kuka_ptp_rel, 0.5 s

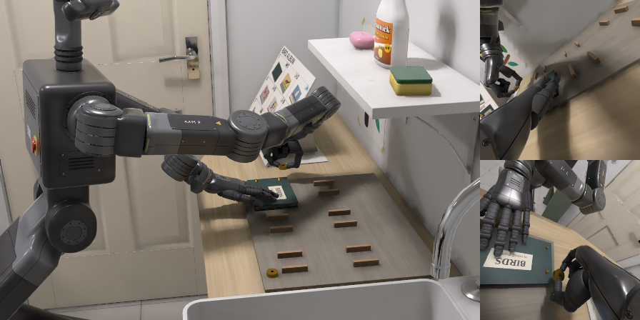R joints 84 10 -68 37 102 -103 -106, 563 -87 830, 0 1 -100, -71 71 1, 10, tips 18 30 106, 18 63 108, 6 45 63, -10 42 56, -22 41 51. L joints 65 -7 -94 100 9 -97 89, 382 -178 766, 21 -4 -98, -96 20 -21, 31, tips 56 -104 74, 28 -144 94, 5 -157 98, -17 -147 95, -40 -123 85. Torso joints 216. Base. Camera -217 -1505 1560, 38 83 -40, 90 -43 -3

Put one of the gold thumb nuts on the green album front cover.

R: PTP_REL {A1 -0.28, A2 -2.42, A3 -0.84, A4 -2.80, A5 -1.28, A6 -1.00, A7 -3.94}
R: GRIP(0.0)
L: GRIP(15.4)
L: SET_index({index_x -0.4, index_y 1.0, index_z 3.1})
L: SET_middle({middle_x -0.9, middle_y 3.1, middle_z 2.8})
L: SET_ring({ring_x -0.3, ring_y 2.7, ring_z 2.9})
